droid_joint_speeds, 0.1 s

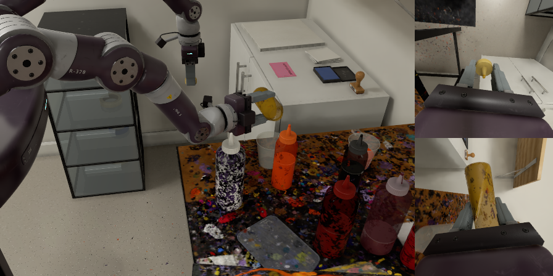R joints -27 65 34 49 5 -54 77, 679 115 133, 91 40 -8, -1 21 98, 50. L joints 26 57 11 70 0 41 -32, 512 409 70, 1 0 -100, 11 99 0, 37. Torso joints 794. Camera 390 -728 683, 12 79 -60, 99 -15 0

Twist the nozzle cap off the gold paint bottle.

[0.01, 0.05, 0.03, -0.07, -0.04, -0.22, 0.56, 0.58, 0.00, 0.00, 0.00, 0.00, 0.00, 0.00, 0.00, 0.72, 0.000]
